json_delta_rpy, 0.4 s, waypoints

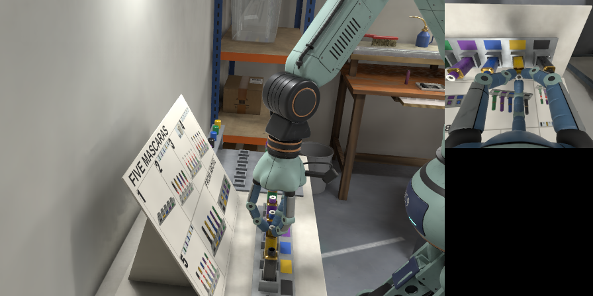R 408 278 95, 3 5 -100, 48 87 6, 11, tips 0 -13 146, 12 6 146, -12 7 146. Base. Camera 430 977 559, 10 -91 -41, -99 -13 4

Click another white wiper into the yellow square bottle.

{"arm": {"position": {"x": 0.0, "y": 0.1, "z": 0.0}, "thumb": {"thumb_x": 0.0, "thumb_y": -1.0, "thumb_z": 0.0}, "index": {"index_x": 1.0, "index_y": 1.0, "index_z": 0.0}, "middle": {"middle_x": -1.0, "middle_y": 1.0, "middle_z": 0.0}}, "base": {"forward": -0.1, "left": 0.0, "turn_left": 0.0}}
